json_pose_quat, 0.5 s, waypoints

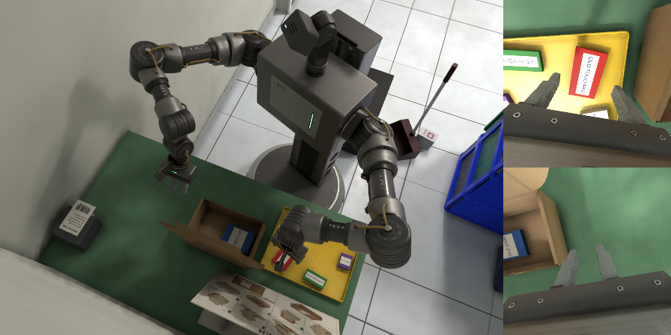R 576 -115 135, 32 13 -94, 37 -93 0, 30. L 461 288 62, 0 0 -100, 8 -100 0, 84. Base. Camera 745 414 1310, -31 -31 -90, -70 71 -1
{"right": {"position": [0.576, -0.115, 0.135], "rotation": [0.035, -0.967, -0.185, -0.172], "gripper": 0.030}, "left": {"position": [0.461, 0.288, 0.062], "rotation": [0.002, 0.999, 0.039, 0.000], "gripper": 0.084}, "base": [0.000, 0.000, 0.000]}

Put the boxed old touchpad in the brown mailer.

{"right": {"position": [0.575, -0.115, 0.135]}, "left": {"position": [0.461, 0.288, 0.057], "rotation": [0.001, 0.999, 0.039, 0.000]}}
